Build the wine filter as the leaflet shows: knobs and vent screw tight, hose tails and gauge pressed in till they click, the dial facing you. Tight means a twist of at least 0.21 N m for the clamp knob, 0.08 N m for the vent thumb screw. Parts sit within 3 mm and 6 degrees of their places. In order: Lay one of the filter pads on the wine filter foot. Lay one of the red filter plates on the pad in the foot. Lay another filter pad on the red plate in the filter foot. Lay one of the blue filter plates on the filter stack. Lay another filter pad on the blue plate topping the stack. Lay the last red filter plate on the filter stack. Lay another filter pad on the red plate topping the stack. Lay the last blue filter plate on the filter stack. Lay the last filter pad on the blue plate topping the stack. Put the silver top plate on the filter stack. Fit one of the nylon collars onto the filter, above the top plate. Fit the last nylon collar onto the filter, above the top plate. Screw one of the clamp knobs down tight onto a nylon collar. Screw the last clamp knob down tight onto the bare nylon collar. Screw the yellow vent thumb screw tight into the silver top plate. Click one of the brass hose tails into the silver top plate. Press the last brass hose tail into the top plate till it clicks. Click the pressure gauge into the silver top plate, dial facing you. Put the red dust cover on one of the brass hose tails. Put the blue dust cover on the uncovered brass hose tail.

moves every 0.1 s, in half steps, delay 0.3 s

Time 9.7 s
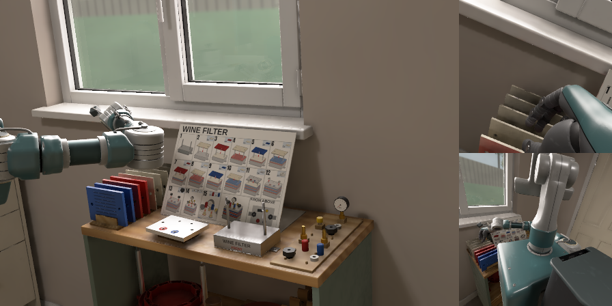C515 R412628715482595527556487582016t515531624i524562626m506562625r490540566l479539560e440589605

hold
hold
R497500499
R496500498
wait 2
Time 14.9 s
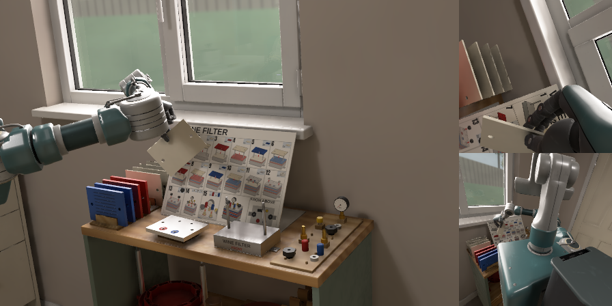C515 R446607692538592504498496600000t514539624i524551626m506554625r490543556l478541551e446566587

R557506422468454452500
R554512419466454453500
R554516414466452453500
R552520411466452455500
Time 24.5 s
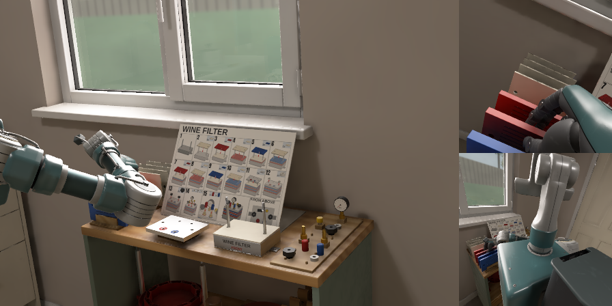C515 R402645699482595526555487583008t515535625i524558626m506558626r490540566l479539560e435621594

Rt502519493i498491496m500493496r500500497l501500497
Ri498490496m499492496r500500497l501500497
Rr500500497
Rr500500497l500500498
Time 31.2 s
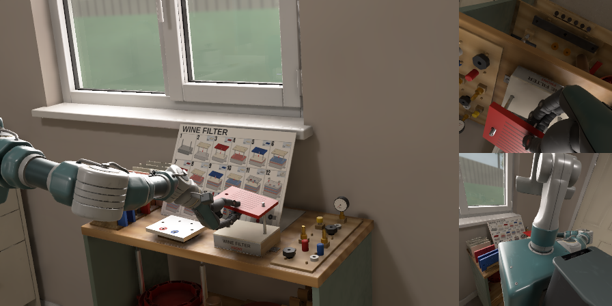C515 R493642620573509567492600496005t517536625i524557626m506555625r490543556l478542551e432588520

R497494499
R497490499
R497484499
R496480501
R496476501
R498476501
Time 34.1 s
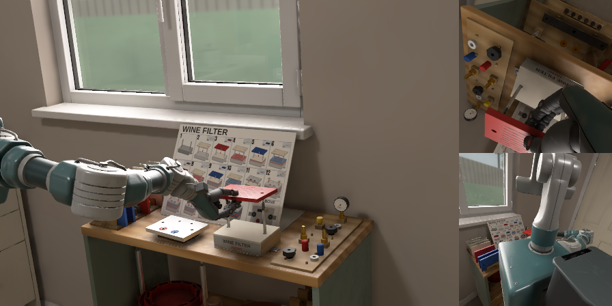C515 R493634621575503566500600495005t515536625i524556625m506556625r490543556l478542551e432587519

R497500499501502502500
R497504499502502503500
R497508499503500505500
R497510499503500505500
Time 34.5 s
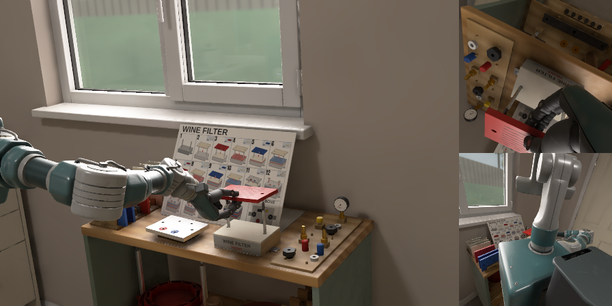C515 R494635621575503566500600495005t515536625i524556625m506556625r490543556l478542551e432587519

R497512499
R498514501
R498514501502500499500
R496514501
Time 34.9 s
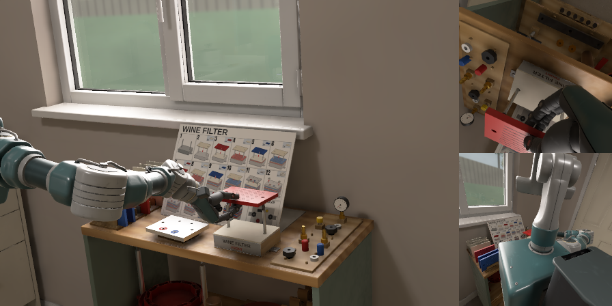C515 R494637620575505566496600497005t515536625i524556625m506556625r490543556l478542551e432587519

R496512501
R496512501
R497510499
R498508501
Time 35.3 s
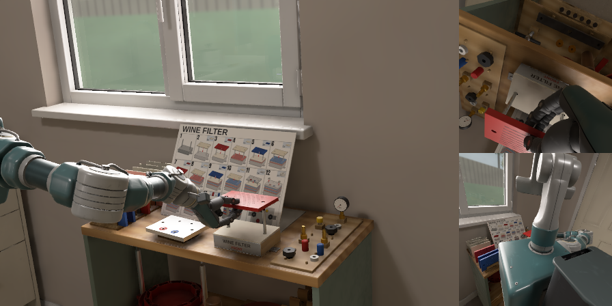C515 R493640621575504566496600498005t515536625i524556625m506556625r490543556l478542551e432588520

Rt503520492i498492497
hold
hold
hold
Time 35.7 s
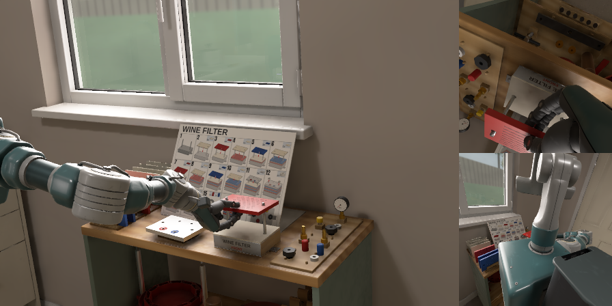C515 R494643621575504566496600498005t515536625i524556625m506557625r490543556l478542551e432589520

hold
hold
R497496502
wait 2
R497498499
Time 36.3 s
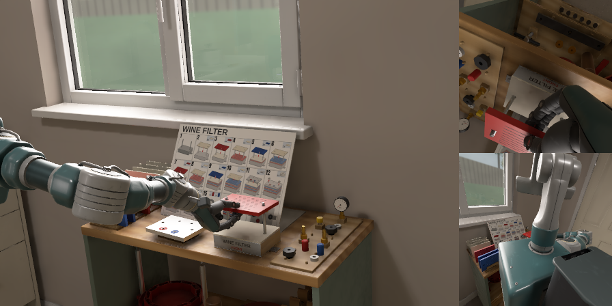C515 R494642621575504566496600498005t515537624i523556626m506557625r490543556l478542551e432589520

R497500499500500500500t502515495i499493498m500495498
R497502499497500502500t501505498i500498499m500498499e504492502
R497504502494500506500t500499500i500501500m500501500
R498512501494500506500t500499500
R498524501494500506500t500499500i500502500m500502500
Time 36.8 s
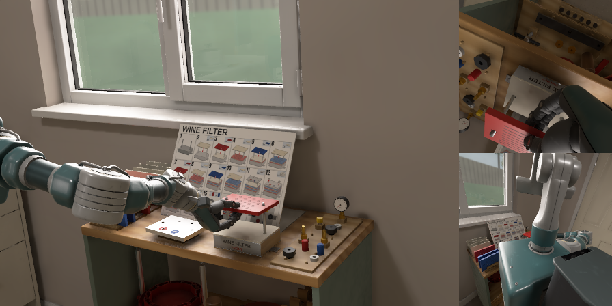C515 R493643621575505566496600497005t515537625i524557626m507557625r490543556l478542551e432589520

R498530501494500506500t500498500i500503500m500502500
R498530501494500506500t500496500i500504500m500504500
R498530501494500509500t500497500
R496528501496500508500
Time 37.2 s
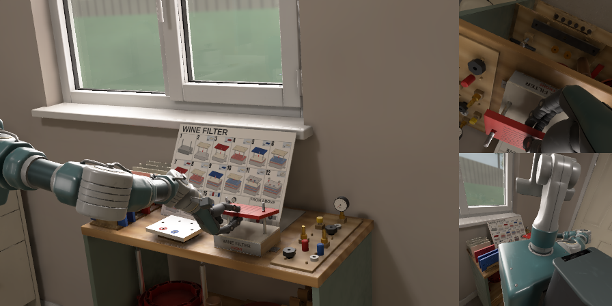C515 R494647621575511565491599493010t515534625i524558626m507559625r490543556l478542551e434589522

R494518494
R490510488498500501500
R485508481
R482506476
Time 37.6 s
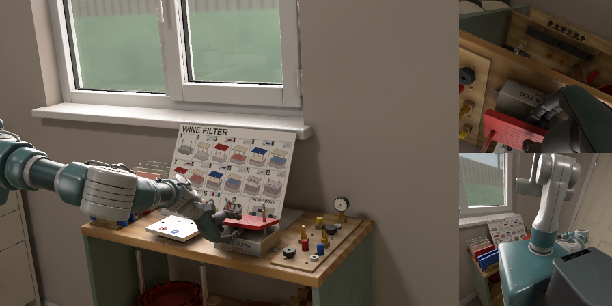C515 R494653621574517565486599490015t515531625i524562626m506561625r490543556l478542551e435590524

R478502474502504503500
R474496479509510506500
R463486503520522516500r500500501l500500501
R452480529530534528500m500499500r500498504l500498504
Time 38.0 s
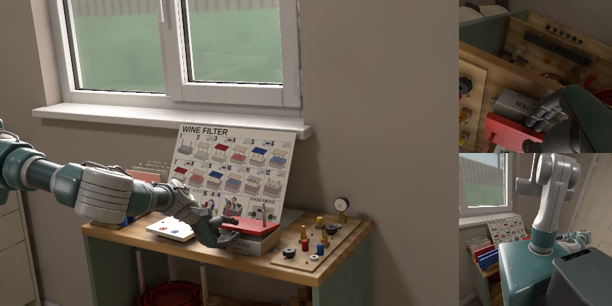C515 R491654617574518565485598489017t515531625i524562626m507563626r490543556l478542551e433590521

R442470557537542535500r500499503l500499503
R436464573539546537500r500498506l501498505
R432462586538546540500l500500503
R432462590538546540500r500500504l500500503e538514568
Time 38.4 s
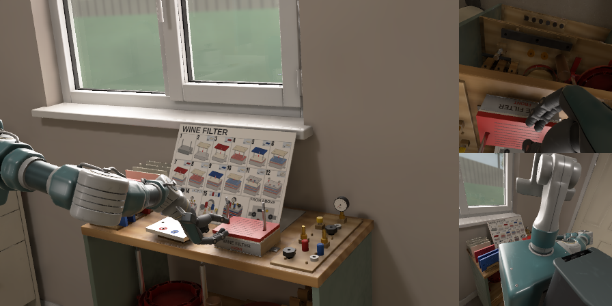C515 R483652618583520552470595510016t515531625i524562626m507563625r490542559l478541553e432590519

R436462592538544540500r500500502l500500502e537512574
R439462593536544541500r500500502
R438466596536546543500r500500502
R441468596536546543500l501500501
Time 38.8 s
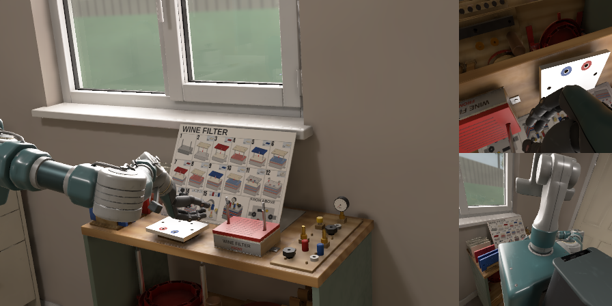C515 R469644635589534530455576547016t515531625i524562626m507562625r490541564l478540557e438593531

R443470595534544545500r500500501
R444474594532544546500
R446478596532544546500l500499501
R445480598531544547500e498524595
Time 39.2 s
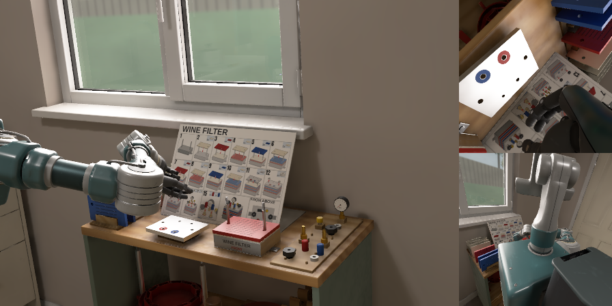C515 R457638655581557512457546578016t515531625i524562626m507562625r490541566l479540559e445598551

R445482598531544547500
R447486597528544546500
R445492598526542547500
R446494600527542549500
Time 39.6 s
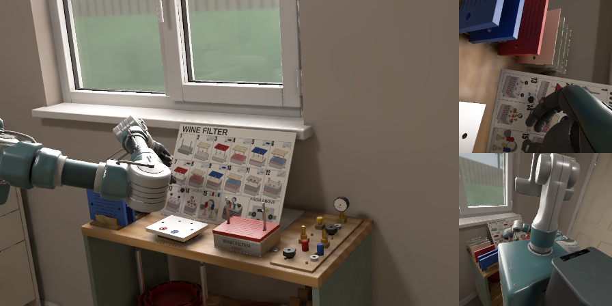C515 R445634675560580503475514596016t515531625i524562626m507562625r490540566l479539560e446603572

R443498599527542549500
R444502597526542550500
R444506594526542550500e453534574
R446510588523542550500
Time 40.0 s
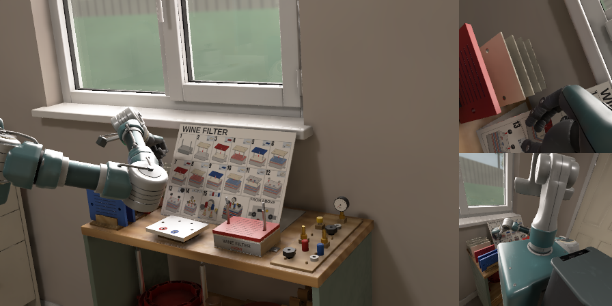C515 R432633697529596506507492599016t515531625i524562626m507562625r490540566l479539560e440610592

R455510570520538545500
R468512550516530539500
R484514527512520526500
R492516510508510512500
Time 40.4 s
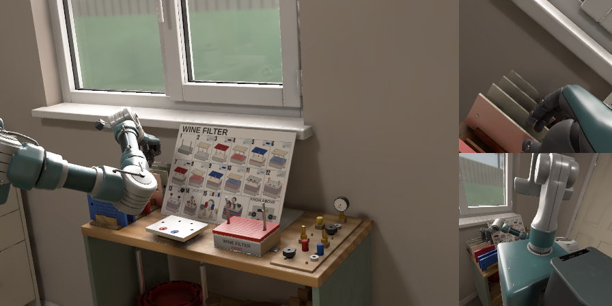C515 R420635717495598518541486590016t515531625i524562626m507562625r490540566l479539560e430618608

R496512501502504503500
R497504499
hold
hold
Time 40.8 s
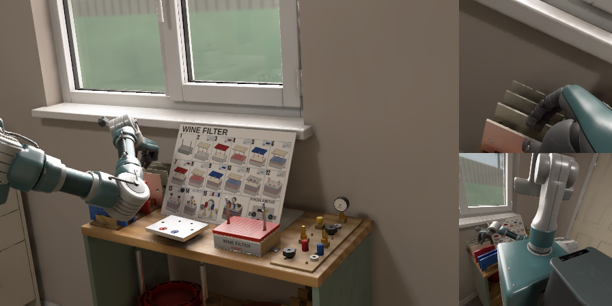C515 R416638722482595526555487583016t515531625i524562626m507562625r490540566l479539560e424624612

R497506499
R498512501502500499500
R498522501
R500526500
R500524500
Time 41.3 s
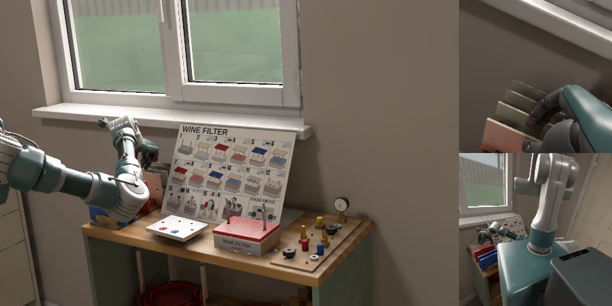C515 R416639722482595526555488583016t515531625i524562626m507562625r490540566l479539560e424624612

R500518500502500499500
hold
hold
hold
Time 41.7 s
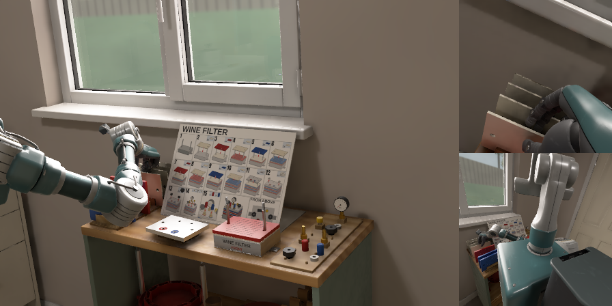C515 R416644722483595527555487583016t515531625i524562626m507562625r490540566l479539560e423627611

Rt500506500i500494500m500495500
hold
Rt500506500i500493500m500494500
Rt500506500i500493500m500494500
Rt500505500m500494500
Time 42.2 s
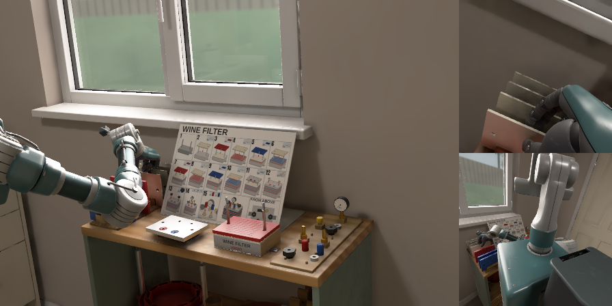C515 R416645722483595527555486583014t515532625i524561626m507561626r490540566l479539560e422627610

Rt500502499m500499499
Rt501507497i499495498m499498498r500500499l500500499
Rt501513495i498493497m499496497r500500497l501500497
Rt502517494i498492496m499494497
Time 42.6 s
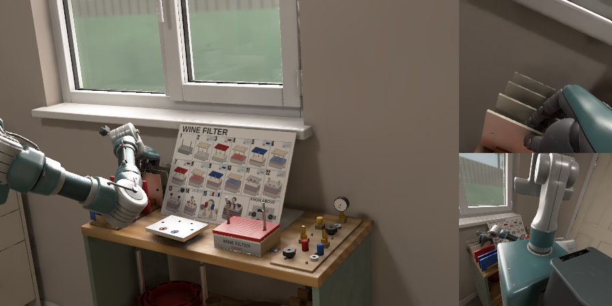C515 R417645722483595527555486582001t515538625i524554627m507554626r490540566l479539560e422627610

Rt502515494r500500497l501501497
Rt502515495r500500497l501500497
Ri497491497r500500497l500500498
Rr500500497l500500498
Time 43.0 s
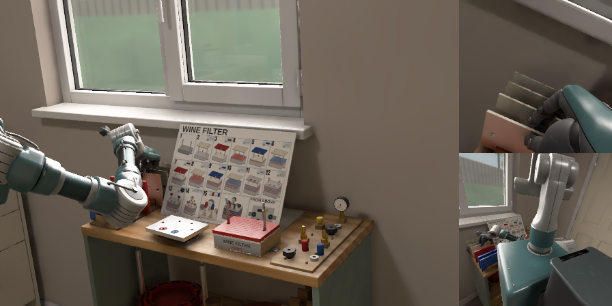C515 R417645722483595527555486582000t515539624i524553626m506554625r490540564l479539557e422627610

hold
Rr500501497l500501498
hold
hold
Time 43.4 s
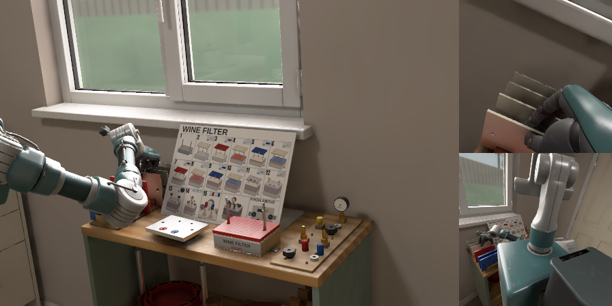C515 R416645722483595527555486582000t515539624i524553626m506554625r490540560l479539554e422627610

R497500499r499501498l500501499
R497502499
hold
Rr500502499l500501499
hold
R498498501
R498484501
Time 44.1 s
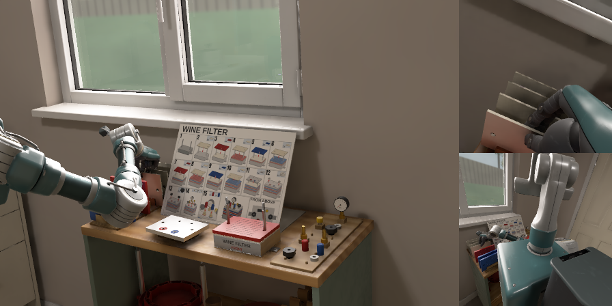C515 R416645722483595527555486582000t515539624i524553626m506554625r490543556l478542551e422627610

R497470499
R497460499
R497458499
R494442499
R492424496e515460516
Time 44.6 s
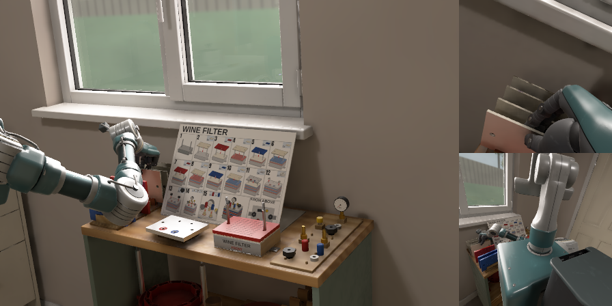C515 R417641722483595527555486582000t515539624i524553626m506554625r490543556l478542551e423626611

R489402483e522450515
R487388470498498497500
R494398454491484479500
R502422441484470461500
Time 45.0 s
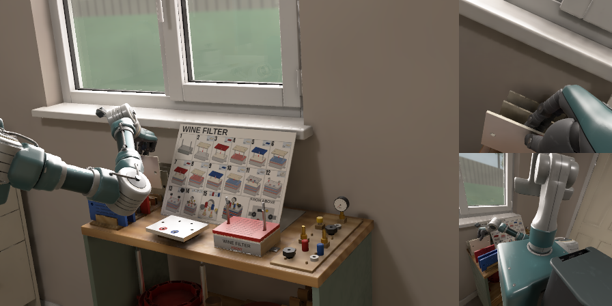C515 R416627722483595527555486582000t515539624i524553626m506554625r490543556l478542551e425621613

R514448431480462451500
R525468426476458449500
R537484421475458447500
R543494419475458447500
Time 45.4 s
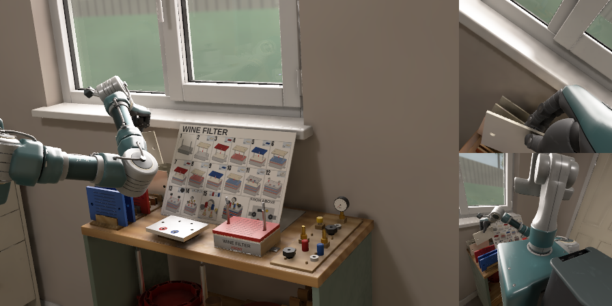C515 R416608711499598519539483590000t515539624i524553626m506554625r490543556l478542551e431608613

R550502417474458450500
R555508413473456451500
R560514410471456452500
R565518409471456452500
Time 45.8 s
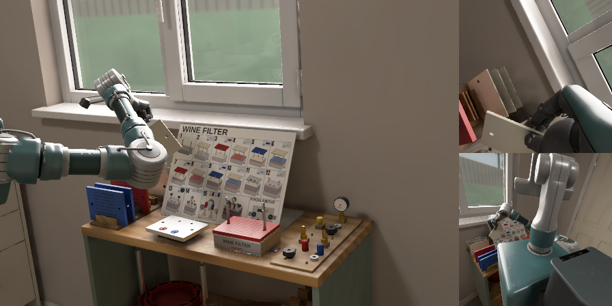C515 R427605693533594507504491600000t515539624i524553626m506554625r490543556l478542551e440599602

R569522412470456450500t501515494i498490496m500495498e518480392
R572524409468456452500
R575526407468456454500
R578530408468456454500
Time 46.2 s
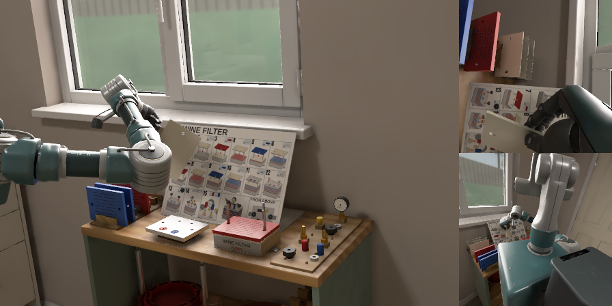C515 R442608674562578506472515595000t515539624i524553626m506554625r490543556l478542551e446596582

R577532409466456455500
R578534411464456457500
R579534412464454457500
R578534415464454457500
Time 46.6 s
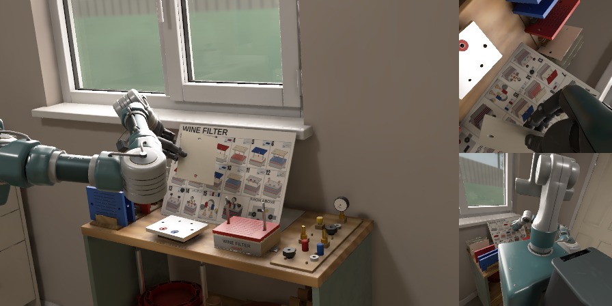C515 R460613654583555515455548575000t514539624i524552626m506554625r490543556l478542551e447593558

R576536419464454459500
R572536424462454460500
R565536431462454460500
R556538439462454460500
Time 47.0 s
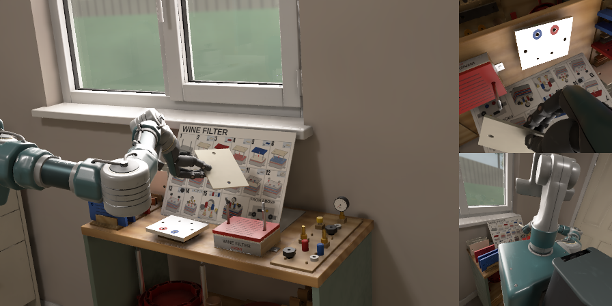C515 R477620637588533533455578543000t514539624i524552626m506555625r490543556l478542551e441591536

R542534455465460465500
R528528470470466472500t503515495m500494497
R513524484478476481500
R504520495488486489500
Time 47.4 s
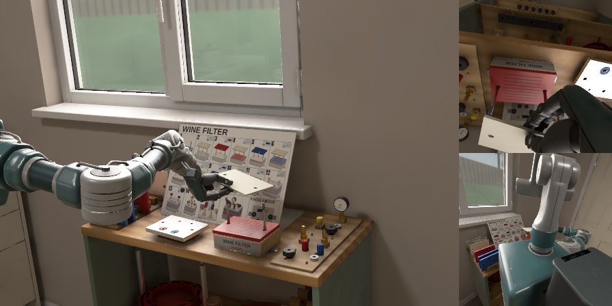C515 R491628623581520555471596507000t514539624i524552626m506555625r490543556l478542551e434590523

R498512501
hold
R496498501499500498500
hold
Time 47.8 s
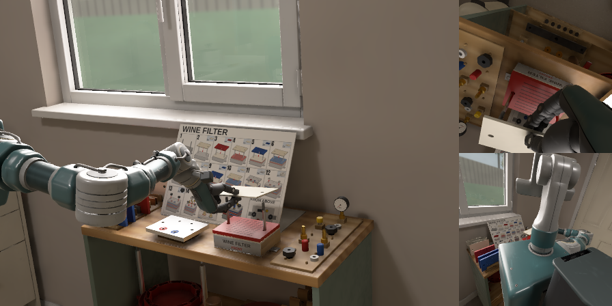C515 R494633621574519565483598491000t514539624i524552626m507554625r490543556l478542551e432590520

hold
R498502501502500503500
R500504500503498505500
R500506500504496507500
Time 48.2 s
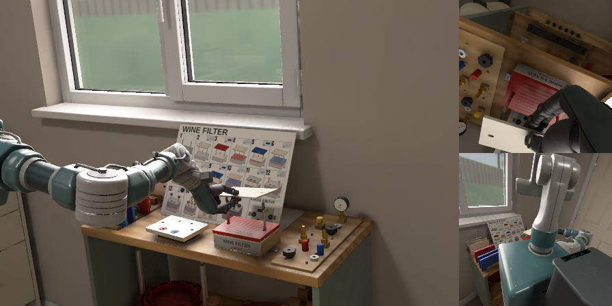C515 R493633621574518565484598490000t514539624i524552626m507554625r490543556l478542551e432590520

R499510498505496508500
R497512499505496508500
R499512498504498507500
R498512501t504515494
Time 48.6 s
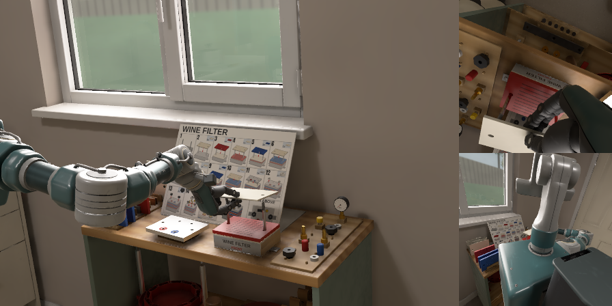C515 R494634621572520566480598492000t514539624i524552626m507554625r490543556l478542551e432590520

R498514501
R496516501
R496516501
R496512501
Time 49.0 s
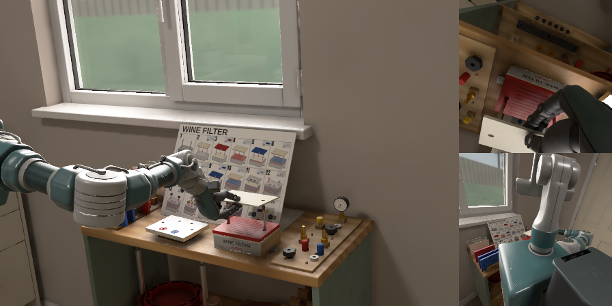C515 R494637621571521568476597495000t515539624i524552626m507554625r490543556l478542551e432590519

R498508501
hold
hold
hold
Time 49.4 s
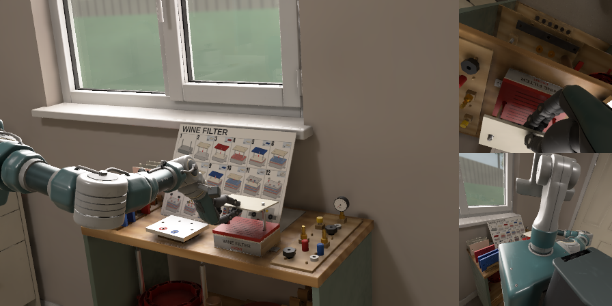C515 R494641621571521568476597495000t515539624i524552626m507554625r490543556l478542551e432591520

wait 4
R496500501t502508498i498496499m499497499
R496506501t500499500i500499500m500499500
R497522502i500501500m500501500e502500503
R497538502t500499500i500502500m500502500
R498544501t500499500i500503500m500503500
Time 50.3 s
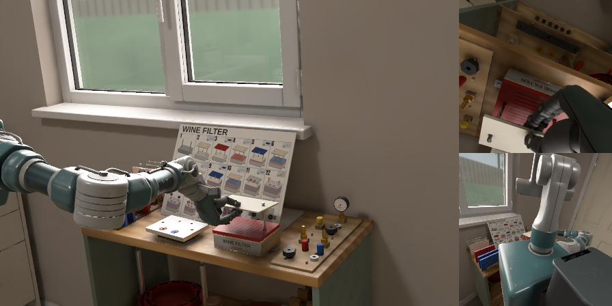C515 R494641621571521568476597495000t515539624i524552626m507554625r490543556l478542551e432591520

R497542499t500498500i500503500m500503500
R495526496t500494500i500508500m500506500r500498504l500499503
R489512490t501496500m500505500r500499503
R483504482i500505499m500505500r500498507l501498506
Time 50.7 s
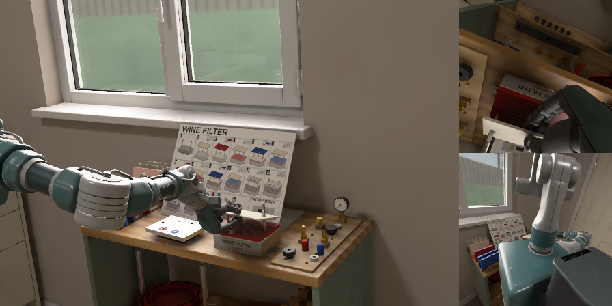C515 R494648621571521568476597495004t514536625i524554626m507557626r490543556l478542551e432593521

R482504476501500502500m500505501r500499504l500499503
R481502474505504504500r500500504l500500503
R472498480508510509500m499500500r500500502l500500502
R457488504519526521500r500500502
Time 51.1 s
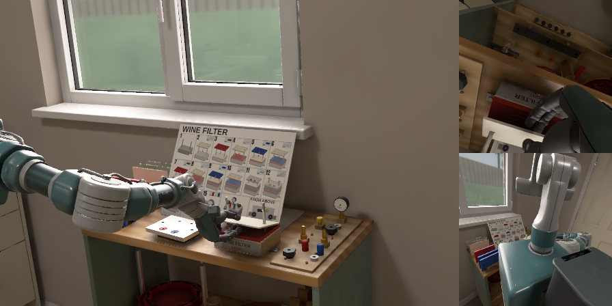C515 R492652619571521568476597495014t515532625i524561626m507561625r490542560l478540554e431593520

R440480530528540532500m500499500r500500502
R422474549532548538500r500500502l501500501
R411470558533550543500r500499501
R408466563534552545500
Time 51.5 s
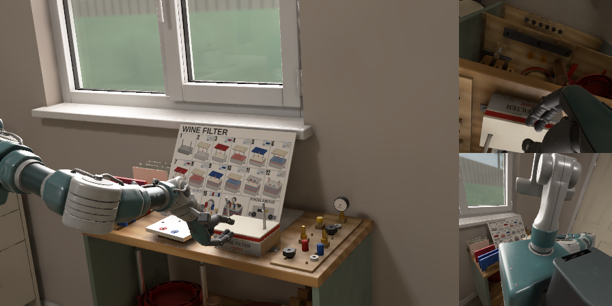C515 R487651615575522562468595505016t515532625i524562625m506563625r490541564l478540558e428592516

R409466565534552545500l500499501
R409466565534550545500e528526553
R409468565534550547500e530526560
R413468564534550547500
